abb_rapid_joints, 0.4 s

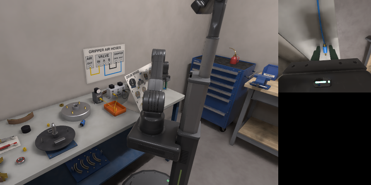R joints 79 76 34 -4 74 -40, 121 -715 874, -9 6 -99, -61 -79 0, 30. Torso joints 527. Base. Camera -117 801 1568, 28 -85 -45, -94 -33 4
MoveAbsJ [78.5,75.5,34.4,-4.4,74.5,-39.7], vmax, fine, tool0;
g_MoveTo 29.6;
Set_torso [526.7];
Set_base [0.0,0.0,0.0];

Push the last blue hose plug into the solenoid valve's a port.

MoveAbsJ [78.5,75.5,34.3,-4.4,74.6,-39.7], vmax, fine, tool0;
g_MoveTo 0.0;
Set_base [-0.1,0.0,0.0];
